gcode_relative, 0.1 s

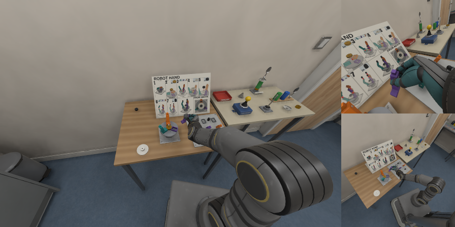R 496 146 126, 59 63 -51, 68 -73 -11, 11, tips 12 30 106, 18 54 107, 3 52 107. Base. Head 9 46. Camera 19 171 636, 69 11 -72, 15 -99 0

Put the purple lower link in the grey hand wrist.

G91 G1 X-6.3 Y4.8 Z3.5 A1.4 B1.8 C-4.9 S0.0
